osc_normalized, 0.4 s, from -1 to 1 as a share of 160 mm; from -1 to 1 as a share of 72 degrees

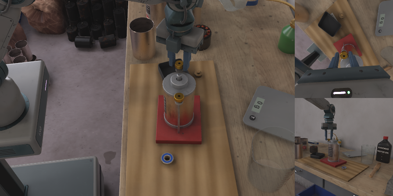R 614 -56 195, 0 0 -100, 82 -57 0, 31. Camera 502 -737 868, 2 65 -76, 99 -10 -6

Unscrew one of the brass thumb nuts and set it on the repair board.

[0.003, 0.003, 0.000, 0.000, 0.000, -0.002, 0.66]
